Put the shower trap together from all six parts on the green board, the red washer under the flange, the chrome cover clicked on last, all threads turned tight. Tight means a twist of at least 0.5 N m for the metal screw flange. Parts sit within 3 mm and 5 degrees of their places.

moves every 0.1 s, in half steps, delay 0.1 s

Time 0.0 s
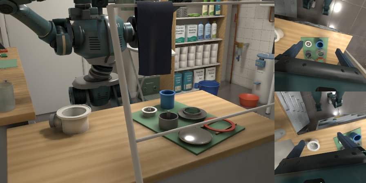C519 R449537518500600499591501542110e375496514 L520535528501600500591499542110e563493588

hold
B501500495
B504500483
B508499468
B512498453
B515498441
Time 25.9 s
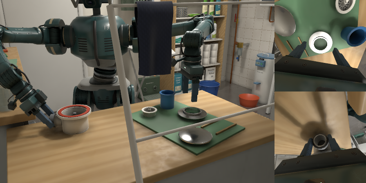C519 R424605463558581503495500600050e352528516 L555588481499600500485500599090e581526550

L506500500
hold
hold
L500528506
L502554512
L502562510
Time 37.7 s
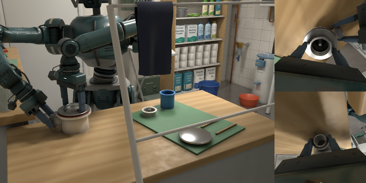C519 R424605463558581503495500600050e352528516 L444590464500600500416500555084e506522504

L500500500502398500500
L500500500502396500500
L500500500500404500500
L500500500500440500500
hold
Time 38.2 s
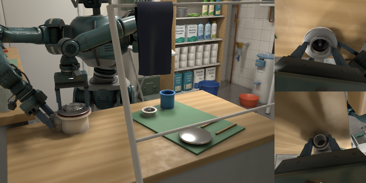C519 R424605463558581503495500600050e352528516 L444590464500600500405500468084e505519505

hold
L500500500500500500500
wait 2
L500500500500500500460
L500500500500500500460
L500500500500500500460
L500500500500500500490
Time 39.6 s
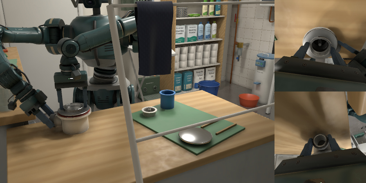C519 R424605463558581503495500600050e352528516 L444590464500600500401500485073e505519505

L500504500498606500500e504508498
L500504500498606500500
L500504500498606500500
L502504500498608498500
L502504500498608498500
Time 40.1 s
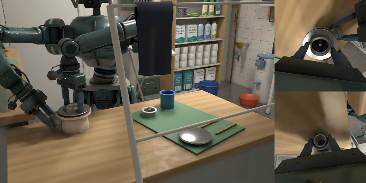C519 R424605463558581503495500600050e352528516 L444590464499600500433499574073e506522504

L500504500498606498500
L500504500498606498500
L500502500498606500500
L500502500496606500500
L500502500496606500500
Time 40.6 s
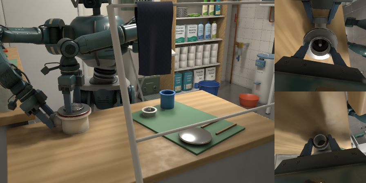C519 R424605463558581503495500600050e352528516 L444590464500600501525499597073e507526503

L500502500498606500500e502502500
L500502500498606502500
L500502500498606502500
L500502500498604502500
L500502500498604504500
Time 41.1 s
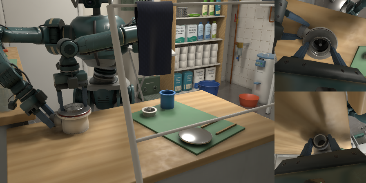C519 R424605463558582503495500600050e352528516 L444590464501600501595498531073e507528503

L500502500498604504500
L500502500500606504500
L500502500500604504500
L500500500502598502500
L500500500502560502500
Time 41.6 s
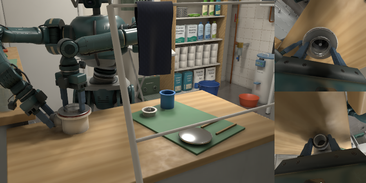C519 R424605463558581503495500600050e352528516 L445590464501600499584498446073e508530503

L500500500502522502500
hold
L500500500502500502500
L500500500502500502511
hold
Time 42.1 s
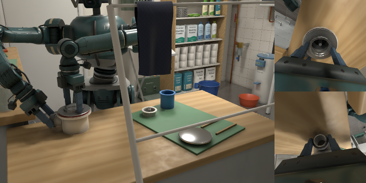C519 R424605463558581503495500600050e352528516 L445590464501600499566499425073e508531503

hold
hold
L498500500500492500500
L498500500500454500500
L500500500500416500500e500488502
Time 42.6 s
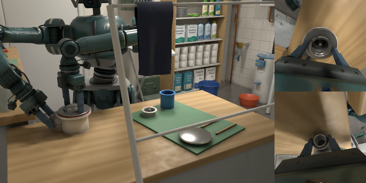C519 R424605463558581503495500600050e352528516 L444590464500600500571500430084e508531503

L500500500502396500500
L500500500502394500500
L500500500500392500500
L500500500500394500500
L500500500500392500500
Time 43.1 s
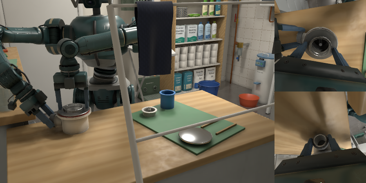C519 R424605463558581503495500600050e352528516 L444590464500600500598500519084e508529503

L500500500500392500500
L500500500502392502500
L500500500502394502500e498486502
L502500500500394500500
L500500500500394500500
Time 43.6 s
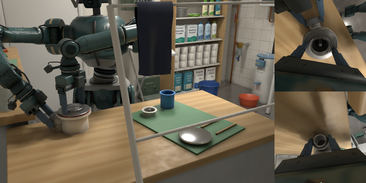C519 R424605463558581503495500600050e352528516 L444590464500600500545500589084e508526503

L500502500502392500500
L500500500502392500500
L500500500500394500500
L500500500500394500500
L500500500502392500500
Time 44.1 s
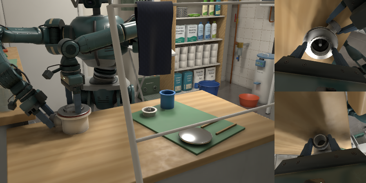C519 R424605463558581503495500600050e352528516 L445590464500600500441500580084e507524504

L500500500502394500500
L500500500500392500500e492482504
L500500500500394500500
L500500500502394500500
L500500500502394500500
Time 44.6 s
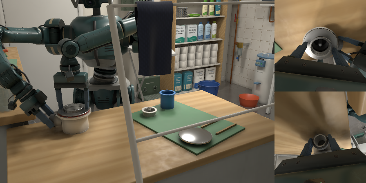C519 R424605463558581503495500600050e352528516 L444590464500600500400500493084e505520505

L500500500500392500500
L500500500500402500500
L500498500502438500500
L500500500502478500500
hold
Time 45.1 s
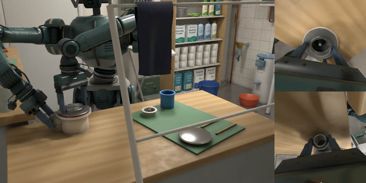C519 R424605463558581503495500600050e352528516 L444590464500600500434500425084e504517506

hold
L500500500500502500460
L500500500500500500460
L500500500500500500460
L500500500500500500460
L500500500500500500490
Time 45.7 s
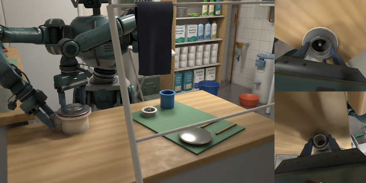C519 R424605463558581503495500600050e352528516 L444590464500600500434500425073e504517506

L500500500500500500490
L500500500500500500490
L500502500
L500504500500508500500
L500504500500544500500
L500504500498582500500
L500504500498602500500
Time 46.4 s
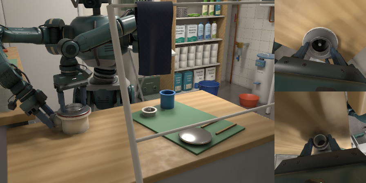C519 R424605463558581503495500600050e352528516 L444590464500600500419500441073e504518506

L500504500498604500500e504510496
L500504500500604500500
L500504502500606500500
L500502502498604500500
L500502502498606500500
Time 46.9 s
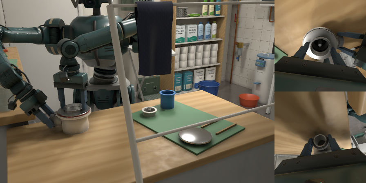C519 R424605463558581503495500600050e352528516 L444590464500600500406500533073e505521505

L500502500500604500500
L502502500500604500500
L502502500498604500500
L502502502498604500500
L500502500498604500500e502502500
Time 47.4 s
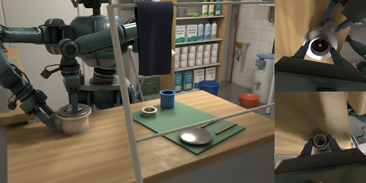C519 R424605463558581503495500600050e352528516 L444590464500600500474500597073e507525504

L500502500498604500500
L500502500498604500500
L500502500498604500500
L500502500498604500500
L500502500496602502500
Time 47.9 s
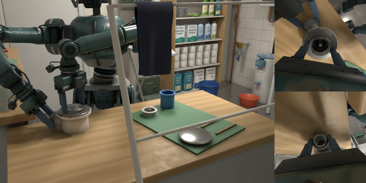C519 R424605463558581503495500600050e352528516 L444591464501600501565499576073e507527503

L500500500498604502500
L500500500498598502500
L500500500498576502500
L500500500498554502500
L500500500500544502500
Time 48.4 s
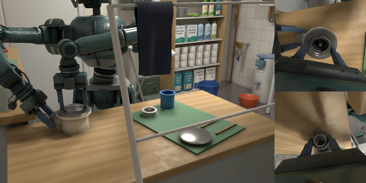C519 R424605463558581502496500600050e352528516 L445591464501600500600499504073e508529503

L500500502502546502500
L500500502500546502500
L500500500500542500500
L498500500500528500500
hold
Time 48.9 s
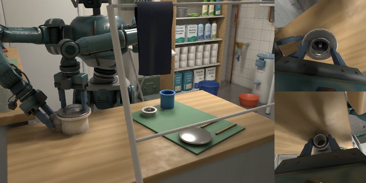C519 R424605462558581501498500600050e352528516 L445591464501600500596499471073e508530503

hold
L498500502500508502517
hold
L500500500
L502500498500504500500
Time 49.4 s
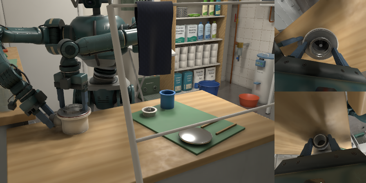C519 R424605463558581503495500600050e352528516 L444591464500600500594500467089e508530503

L502496500
L504474502
L512450506500498500500
L538448518500490500500e544462505
L566460529500482500500e576464509
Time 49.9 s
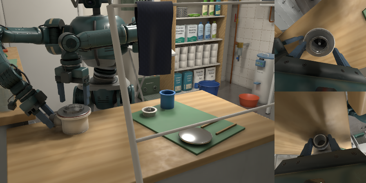C519 R424605463558581503495500600050e352528516 L446584465500600500594500467090e510528503

L586480539500476500500e596476515
L594496543502476500500
L597504545502476500500
L597504545502476500500
L596504543502476500500
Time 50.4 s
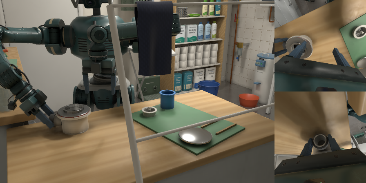C519 R424605463558581503495500600050e352528516 L470580476500600499599500488090e535522508

L596506543502476498500
L597506545502476498500e587502553
L597506545502476500500e587500563
L596504543500476500500
L597504545500476500500
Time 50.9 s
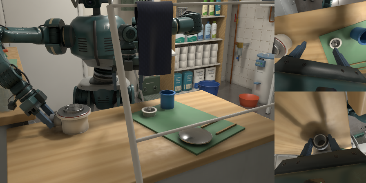C519 R424605463558581503495500600050e352528516 L496582488500600500599500511090e560522522

L597504545502476498500
L596506543502476498500
L596506543502476500500
L592504541500478500500
L584504537500480498500
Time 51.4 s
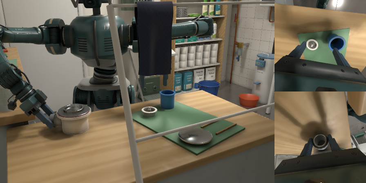C519 R424605463558581503495500600050e352528516 L523583501499600500594501533090e580528546

L570502531500482498500
L542502520
L514500506502496500500
L500500500
hold
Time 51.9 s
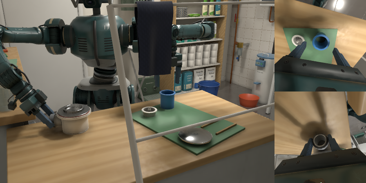C519 R424605463558581503495500600050e352528516 L535583506500600500590500543090e586534562

L500504500500500500494
L502524502
L504542504
L504544504
L500534502
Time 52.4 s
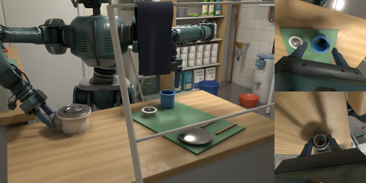C519 R424605463558581503495500600050e352528516 L535589507500600500590500543084e586535562

L500518502
hold
L500500500
hold
L500500500500500500460
L500500500500500500460
L500500500500500500460
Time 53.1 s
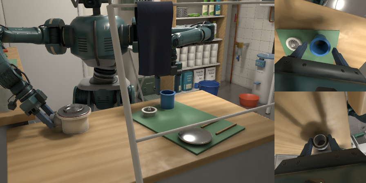C519 R424605463558581503495500600050e352528516 L535593507500600500590500543084e586536562

L500500500500500500460
L500500500500500500490
L500500500500500500490
L500496500500500500490
L498472498
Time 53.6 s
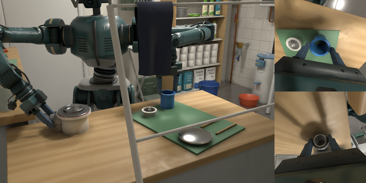C519 R424605463558581503495500600050e352528516 L535593507500600500590500543068e586536562

L492444496
L472426486e490466470
L450424477
L428438467
L412458461
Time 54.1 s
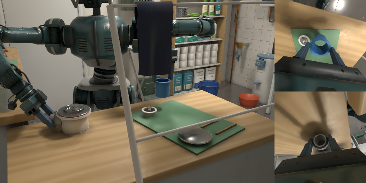C519 R424605463558582503495500600050e352528516 L530578504500600500590500543068e584529556

L403476455
L401488453500500500500
L401494453e427468417
L399494453e421470423
L399492453e417478429
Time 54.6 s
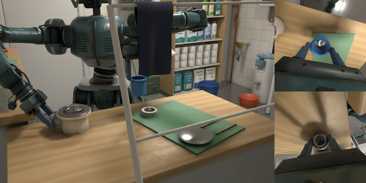C519 R424605463558582503495500600050e352528516 L504571492501600501590499543068e568519531

L399494453e413484437
L401494453e409490443
L399494453e405492449
L401494453e402494457
L401494453e398500463
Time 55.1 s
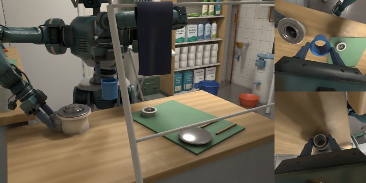C519 R424605463558582503495500600050e352528516 L476569479500600501590499543068e543515513

L399494451e394502471
L403494453
L412494457
L426494463
L458496478
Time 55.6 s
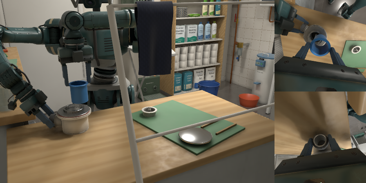C519 R424605463558582503495500600050e352528516 L448568466500600501590499543068e513516506

hold
hold
hold
L500500498
hold
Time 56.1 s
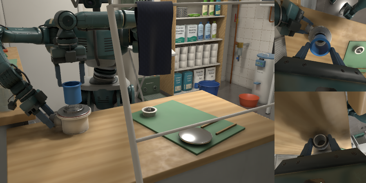C519 R424605463558582503495500600050e352528516 L444567464500600500590500543068e507517506

L500506500
L502518500
L502530498
L500538498
L500544500
